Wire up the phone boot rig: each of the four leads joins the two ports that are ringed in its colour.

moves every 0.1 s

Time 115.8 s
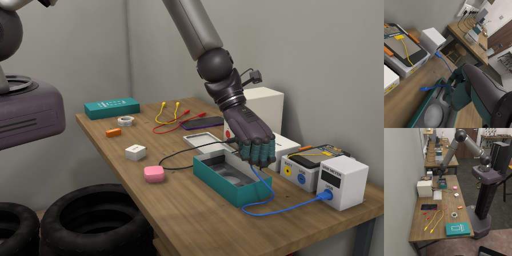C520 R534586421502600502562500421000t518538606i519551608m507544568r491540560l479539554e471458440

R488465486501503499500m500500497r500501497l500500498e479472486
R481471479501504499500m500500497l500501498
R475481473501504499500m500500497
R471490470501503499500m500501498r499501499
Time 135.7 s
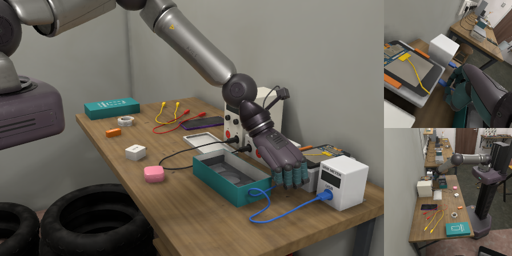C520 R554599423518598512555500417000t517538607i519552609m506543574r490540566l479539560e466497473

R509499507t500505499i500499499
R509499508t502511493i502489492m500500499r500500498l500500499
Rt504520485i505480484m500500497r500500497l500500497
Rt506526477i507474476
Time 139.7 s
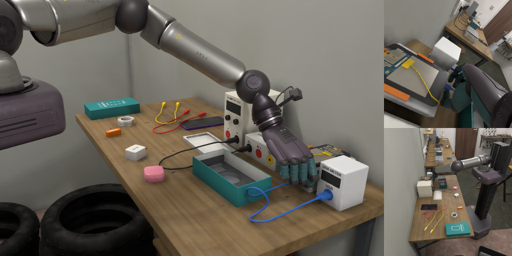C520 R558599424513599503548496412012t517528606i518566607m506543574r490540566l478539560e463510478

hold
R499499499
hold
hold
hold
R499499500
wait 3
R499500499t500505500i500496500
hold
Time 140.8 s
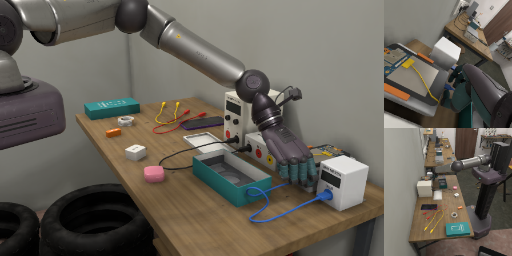C520 R557598424513599503548496412011t517528606i518565607m506543574r490540566l478539560e462510478

Ri500496500
Ri500495500
Rt500501500i501495500
Rt500502500i501495500
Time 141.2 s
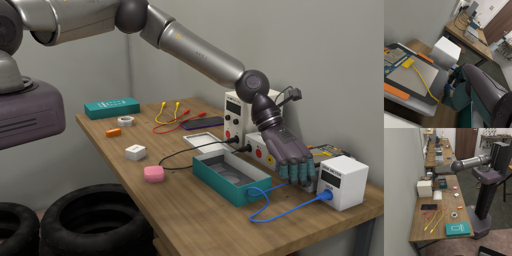C520 R557599424513599503548496412004t517533606i518559608m506543574r490540566l478539560e462510478

Rt500497500i501495500
Rt501504498i501496498m500500499r500500499l500500499
R500500500t502515492i503487491m500500497r500500497l501500498
Rt503526484i504480483l501500497
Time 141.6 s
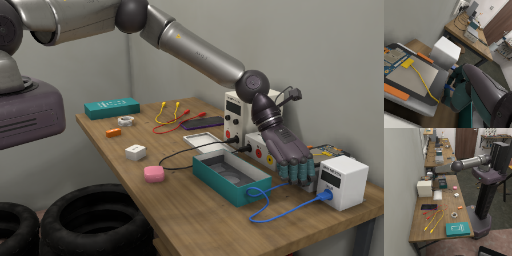C520 R557599424513599503548496412002t518533606i518557608m506543573r490540565l478539559e462510478

Rt504527482i506477481m500500497r500500497
Rt504528480i506475480m500500497r500500497l501500497
Rm500500497r500500497
R499500499m500500497r500500497l501501498
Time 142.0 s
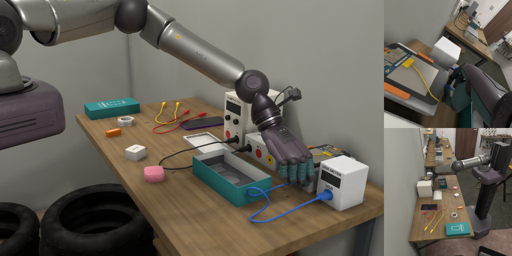C520 R557599424513599503548496412001t518534607i519557608m507543569r490540562l479539556e462510478

R498500498i506474479m500500497r500500497l500500498
R497500497
R496500497m500500497r500501497l500500498
R496500497500501500500
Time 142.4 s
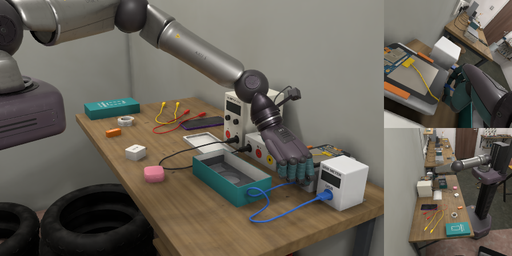C520 R557599424513599503548496412001t518534607i519558608m507543566r491540559l479539553e462510478

R499499499500500500500
R500500498i506474478m500501498r499501499l500501499
R500500498500500500500
hold
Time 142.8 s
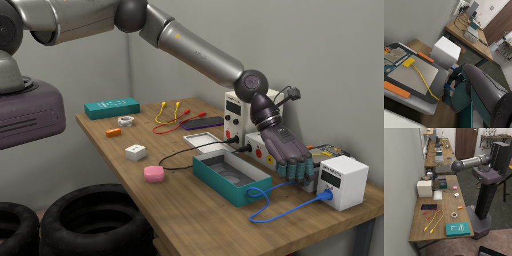C520 R557599424513599503548496412002t519535607i519558608m507544563r490541557l479540552e462510478

Rm500501499r500501499l500501499
hold
Rr500502499l500501499
R499501497500501500500t502523483i505477482
Rt501519487i504481486
R498500496501501500500t500516489i503484489
R496500496t500514491i503486491
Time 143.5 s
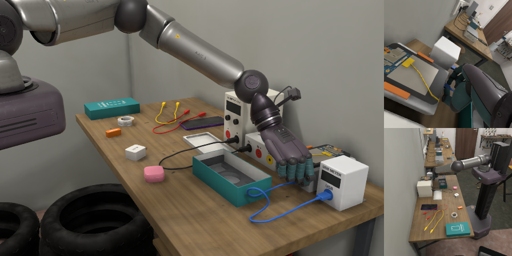C520 R557599424513599503547496412002t519534607i519557608m507545563r490543556l478542551e462510478

R495500495t500513492i502487492
R493500495t500512493i502488492
R493500495t500511494i502489493
R494501497t500510495
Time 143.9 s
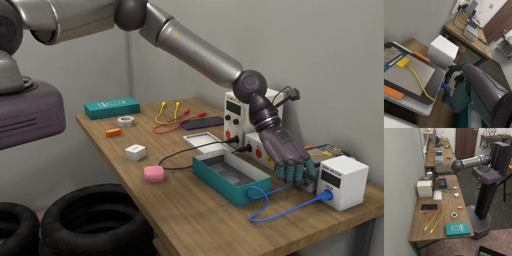C520 R556598422513599503547497412002t518535606i526557609m507545563r490543556l478542551e462508478

R495501498
R496500498i499490494
hold
Rt502509495
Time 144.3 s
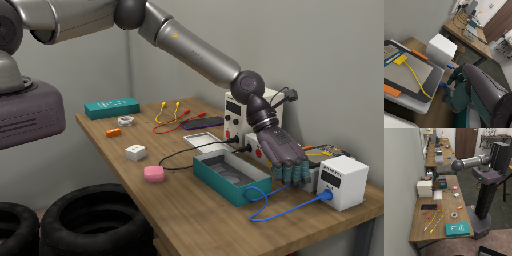C520 R554599422513599503547497412002t517535606i518557608m507545563r490543556l478542551e462508478

Ri502491495
Rt501507496i501493496
Rt501503498i501497498
R499500499499500500500t500499500i500501500
Rt500497500i500503500
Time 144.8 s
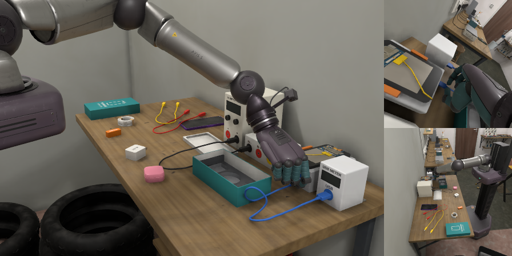C520 R554599422513599503547497412002t517534606i519557608m507545563r490543556l478542551e462508478

Rt500495501i499505500
R502499501t500496500i499507500m500499504r500499502l500499501
R505499503t500498500i499505500m500499506r500498506l501498505
R508499504r500499504l500499504
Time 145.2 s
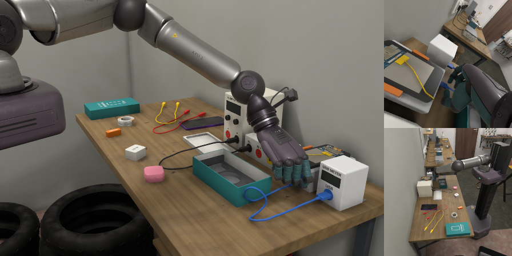C520 R555599423513599503547496412009t517530606i518564608m507544566r490542558l478540552e461509478

R509500505m500500506r500497504l500499503
Rm500500505r500498504l500500502
R503499502m500499505
Rm500500502l501500502
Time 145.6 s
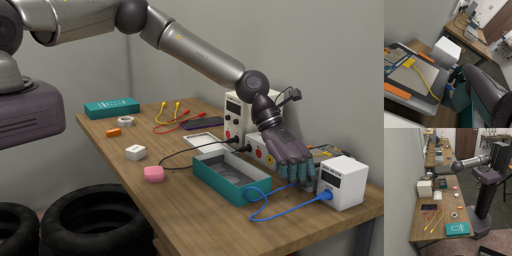C520 R557599424513599502547496412010t517530606i518564608m507544572r490539564l478540556e462510478

Rm500500502r500500502
Rl500500502
Rr500501501l500500502
R499501498502498497500r500501501
R498501497504497493500
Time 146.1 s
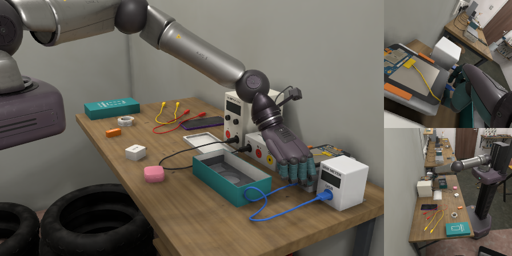C520 R558599424514599503547496412009t517530606i518564608m507544574r490540566l478540559e462510478

R497502496506496490500
R497502496507495489500
R498501497505496491500
hold
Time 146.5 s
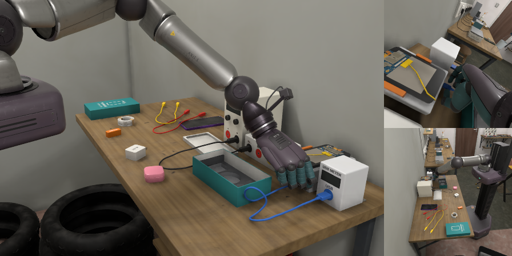C520 R557599423525596512551497414009t517530606i518564608m507544574r490540566l478540559e464502475

hold
R499500500
hold
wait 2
R498500500t500505500i500495500
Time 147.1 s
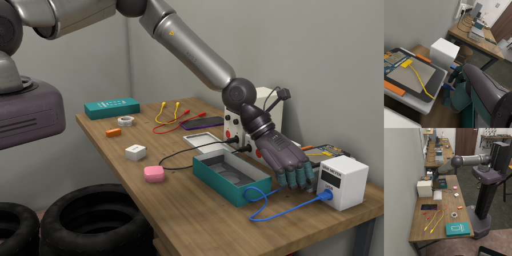C520 R557600424526596512552497415009t517530606i518564608m507544574r490540566l478540559e465501475

hold
R498500500i501495500
Rt500498500i501495500
Ri500499500
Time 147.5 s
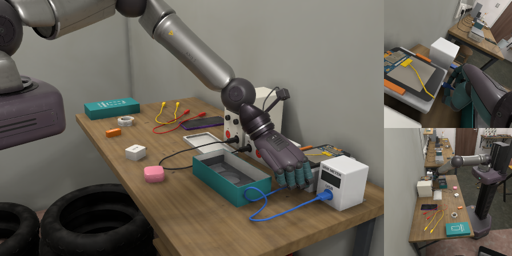C520 R557600424526596512552497415004t517533606i519559608m507544574r490540566l478540559e464501475

Rt501508495i502491494m500500498r500500499l501500499
Rt503520489i504482487m500500497r500500497l501500498
R499499500500500501500t504526483i506477482m500500497
R499498500498502504500i505477482m500500497r500500497l500500498
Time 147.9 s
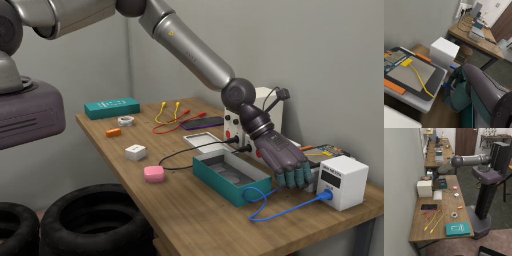C520 R557600424526596512552497415002t518534606i518558607m507544571r490540564l479540557e464501475

R499498499496503508500t504527482i506475481m500500497r500500497l500500498
R498497499494505510500t504527481i506475480m500500497l500500498
R497497498494505511500m500500497r500500497l501501498
R495498497i506474479m500500497r500500497l501501498
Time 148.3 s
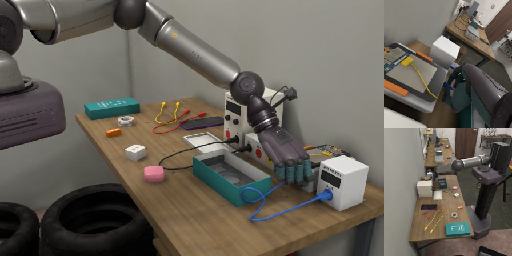C520 R556599424515599504548497412001t518535606i519558608m507544568r490540560l479540555e462508478

R494499496498502504500
Rm500500497r500501497l500500498
hold
hold
Rm500501498r499501499l500501499
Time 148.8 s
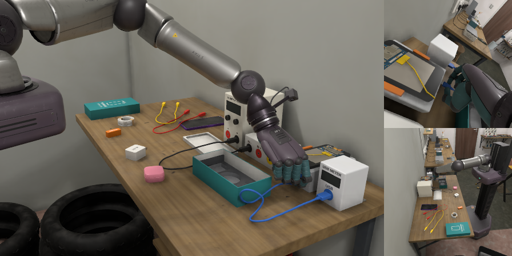C520 R555599423513599503547497412001t518535607i519559608m507545563r490541557l479541552e461509478

hold
R500499499500499500500
R500499499500496500500r500501499l500500499
R501499499500493500500
R502499499500493500500
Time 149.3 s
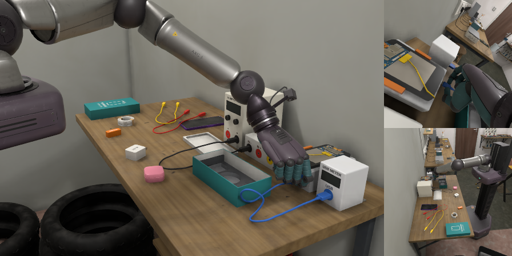C520 R555599423513599504551497414002t518535607i519559608m507545563r490542556l478541551e462507478

R503499500
R504499502500501500500
R505499503501506500500
R506499504500510500500
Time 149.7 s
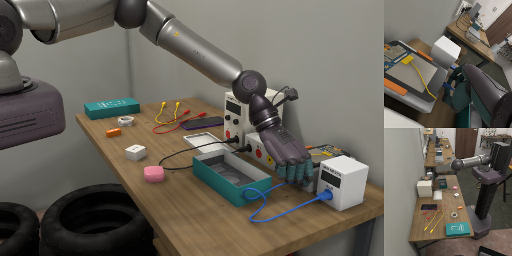C520 R556599423512599504550497413002t518535606i518559608m507545563r490542556l478541551e463507477

R507499505500512500500
hold
R504499504
Rt506525481i507473477r500501500
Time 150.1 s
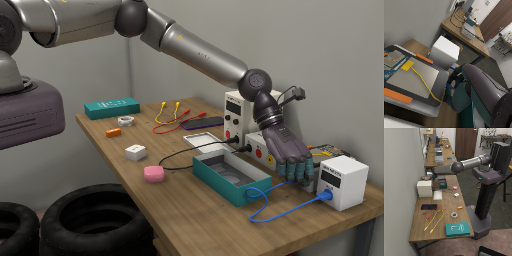C520 R557599424513599502541497409001t515536606i518559609m507545563r490542556l478541551e462512478

hold
hold
hold
hold
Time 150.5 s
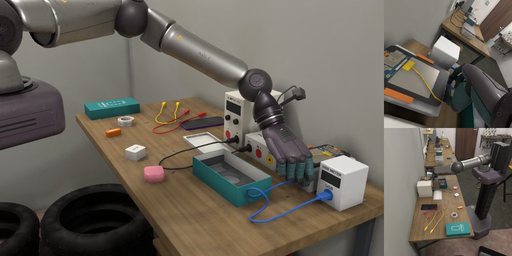C520 R558599425513599502541497409001t516536606i518559609m507545563r490543556l478541551e462512478

hold
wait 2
R500500499
hold
hold
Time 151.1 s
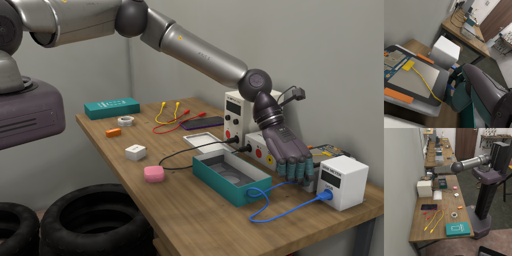C520 R558599425513599502542497409002t516535606i518559609m507545563r490543556l478541551e462512478

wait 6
Rt503516490i504482488
Rt501503499i501496499
Rt500498500i500502500
Rt500496500i499504500
Rt500493500i499509499m500500502r500499501l500499501
Rt501491500i499509499m500499506r500498504l501498503
Rt501494500i500506499m500498507l501498505
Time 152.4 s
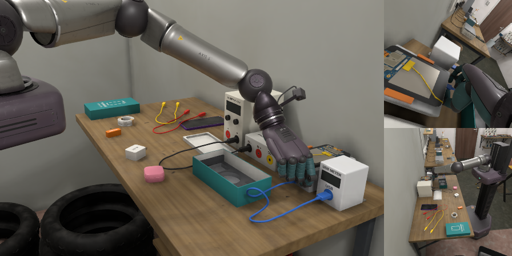C520 R558599425513599502542497409012t516528606i517566608m507545565r490542557l478540552e462512478

Rt501498500i500501499m500499507r500499507
R498497499i500499500m500500506
R497491498r500500504l500500502
R495482497r500500502
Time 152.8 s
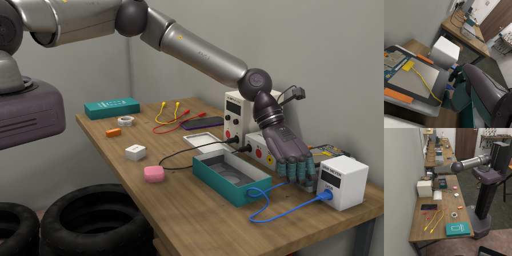C520 R557598425513599502542497409014t517526606i517568608m507543573r490541564l479539556e462511478

R492470496501499500500r500500502l500500502
R489461496501497499500
R483455497502493499500l500500502
R478454499502490500500
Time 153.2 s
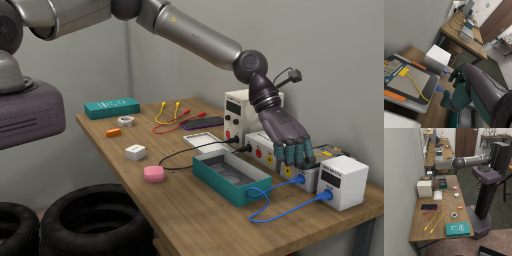C520 R554586423513599504545497411014t517527606i517568608m507544574r490541566l478539558e459500479

R476457501503490500500
R478464501502491500500
R482472501502493500500
R487479500
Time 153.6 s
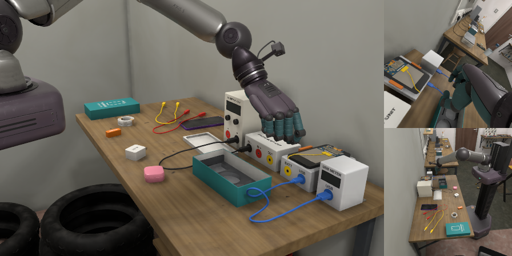C520 R546572424513599508555500416014t517527606i517568608m507544574r490541566l478539559e452481477

R492488500
hold
hold
hold
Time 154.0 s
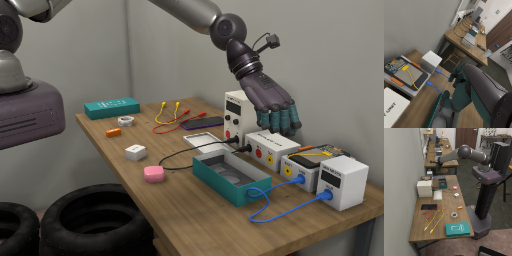C520 R545570424512599509556500417014t517527606i517568608m507544574r490541566l478539559e450478476

hold
hold
B503507507
B507520519
B511531529
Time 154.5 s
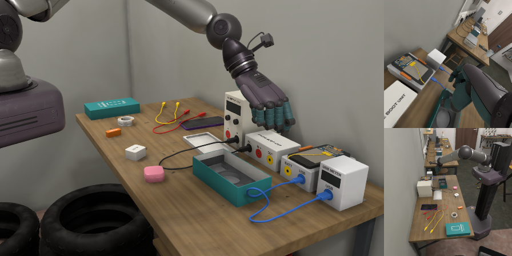C520 R542570434512599510559501419014t517527606i517568608m507544574r490541566l478539559e447478481

B512533530
B509525522
hold
hold
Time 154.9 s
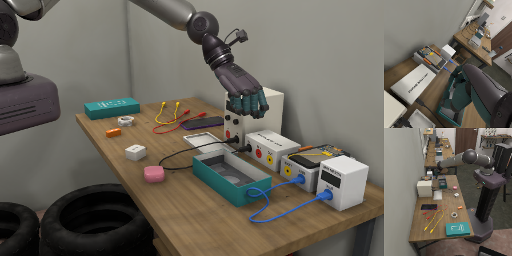C520 R534569451512599509563500422014t517527606i517568608m507544574r490541566l478539559e436478494

hold
hold
hold
hold
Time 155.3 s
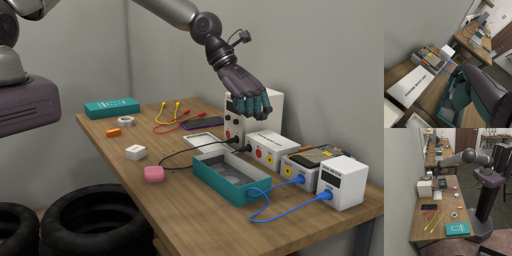C520 R535570449512599510563500422014t517527606i517568608m507544574r490541566l478539559e436478493

hold
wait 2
Rt500499502i500502503m499500502
Rt501491511i500511512m499502516
Rt501478517i502526517m498514536
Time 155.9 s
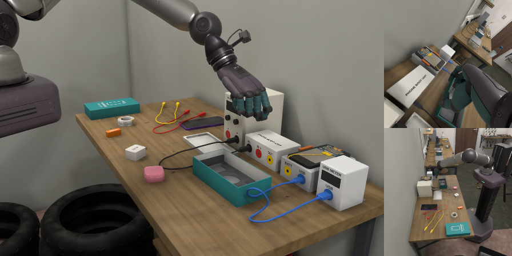C520 R535570449512599510563500422018t517524610i517571613m506543578r490541566l478539559e436478493

Rt500468515i503533512m499545547
Rt499471507i505525504m501558535
Rt497483500i505512499m502548515
Rt497492498m502525501
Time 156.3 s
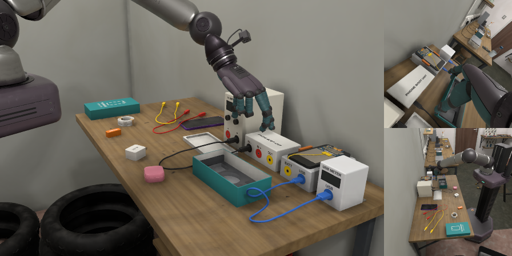C520 R535570449512599510563500422096t517491624i522605625m506598626r490541566l478539559e436478493

Rt498497499
Rt499503501i501498501m500499500
R495500504t500511501i500488501m500488500
R489500510t500511501
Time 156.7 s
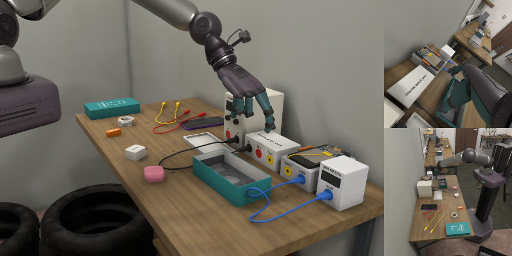C520 R535570450512599510563500422094t515492624i524601626m506602626r490541566l478539559e436478493

R479499521500498500500t500512500i500489500m500489500
R469499531500496500500t500510500i500490500m500488500
R461499539500493500500t500512500i500489500m500488500
R456500544499490501500t500513500i500489500m500488500
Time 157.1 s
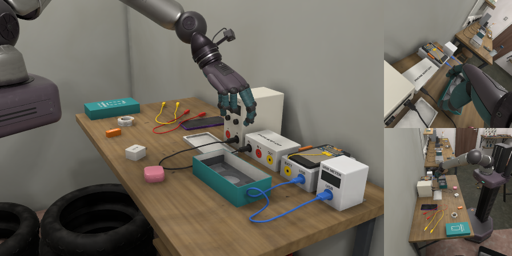C520 R525570459511599510566500425064t515507625i523586626m506586626r490541566l478539559e424477497

R454500547499487501500t500511500i500489500m500488500
R453500549499485501500t500510500i500488500m500488500
R453499549499485501500t500509500i500488500m500487500
R454500549499485501500t500509500i500489500m500494500e445497499
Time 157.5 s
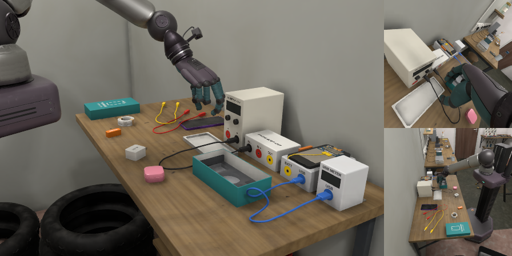C520 R508570476509599510578500437036t515520625i523572626m506571626r490541566l478539559e405474498

R455500550499485501500t500509500i500494500m500494500e448499497
R457500551499484502500t501507499i500495499m500495499e451501495
R461500554499484502500t500501500i500499500m500498500
R465500557499484501500t500501500m500499500
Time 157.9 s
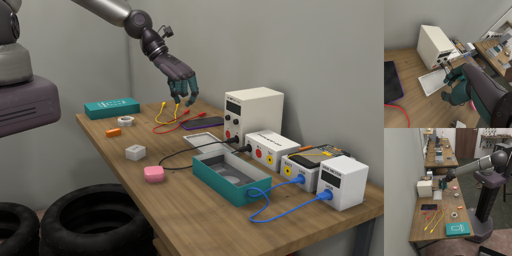C520 R492570494506599510588500453021t515529624i523564625m506564625r490541566l478539559e387475496

R470499560499484501500
R475499562499484501500
R481500564499484501500
R486500565499484501500
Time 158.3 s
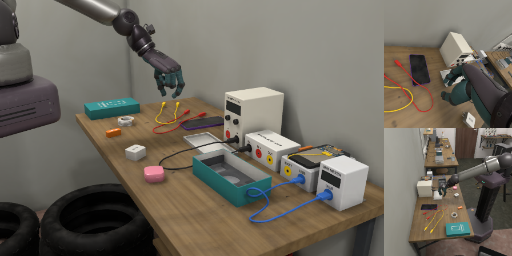C520 R482570516503600509596500471021t515528625i523565626m506565626r490541566l478539559e378477495

R492500566499484500500
R496499566499485500500
R499500567500485500500
R499501567499484501500
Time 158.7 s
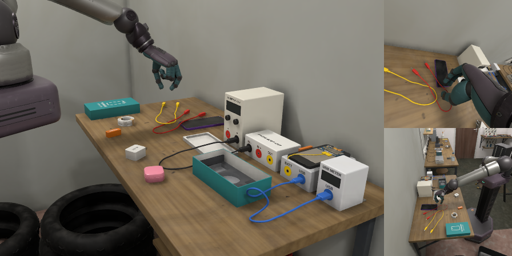C520 R479570540501600507599500489021t515529625i523565626m506565626r490541566l478539559e380482497

R499504567499484500500
R497507566499485500500e520524513
R495513564500486500500e520531514
R493518562500488500500
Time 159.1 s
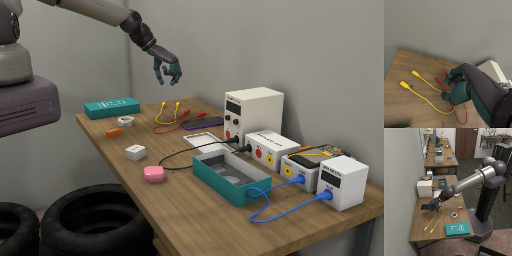C520 R478572564500600506600500508021t515529625i523565626m506565626r490541566l478539559e387490502

R491524553500492500500
R489528543501495500500
R490527531
R491522522
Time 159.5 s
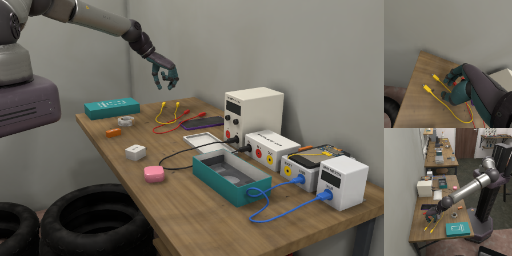C520 R474582580499600505599500515021t515529625i523565626m506565626r490541566l478539559e392502506

R494514513
hold
hold
hold
hold
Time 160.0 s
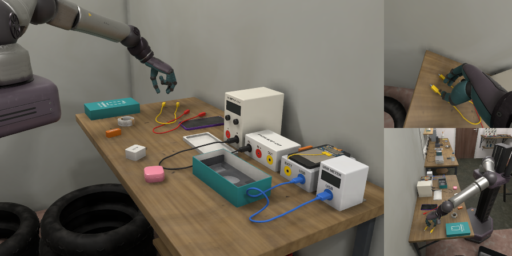C520 R472586584499600506599500515021t515529625i523565626m506565626r490541566l478539559e394506506

hold
hold
R501499498
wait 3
R501504501
R501511503500501500500
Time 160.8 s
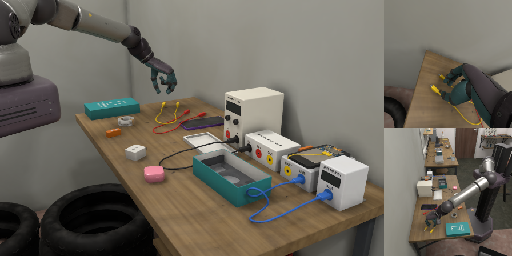C520 R472586584499600506599500515021t515529625i523565626m506565626r490541566l478539559e394507506

R501519505
R501524506500502500500
R500524505
R500521503
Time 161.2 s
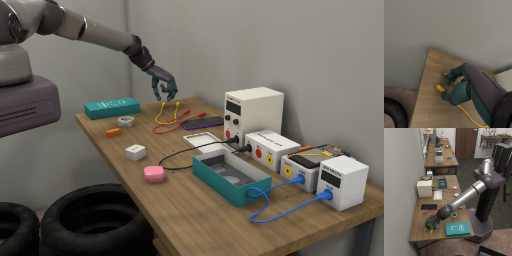C520 R473595587499600506599500514021t515529625i523565626m506565626r490541566l478539559e398514507

R500516501
R500511500
R500506499
hold
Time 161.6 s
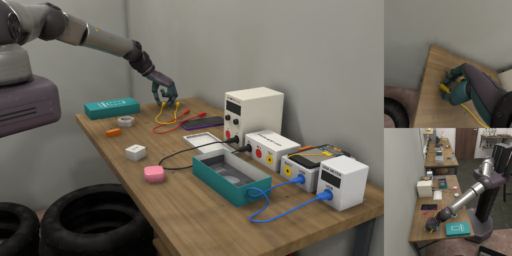C520 R472599587499600506599500514021t515529625i523565626m506565626r490541566l478539559e400517507

hold
hold
Rt500505500i500494500m500494500
hold
R500500498t500505500i500493500m500494500
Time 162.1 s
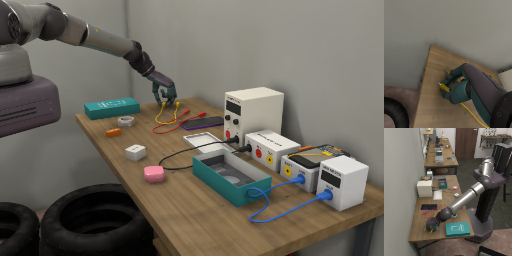C520 R472599587499600506599500514013t515532625i523560626m506559626r490541566l478539559e400518507

Rt500505500i500493500m500494500
Rt500501500i500497500m500494500
Ri500499499m500494500
R500500499t500508498i499495498m500497498
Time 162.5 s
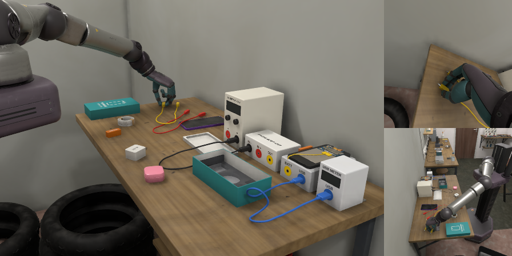C520 R473599587500600506599500514010t515532625i524558626m507555626r490541566l478539559e400518507

Rt501517494i499491497m499495496r500500497l501500498
Rt502526491i498487496m499492495
Rt503525490m499490494l501501497
R500498498i497488495r500500497
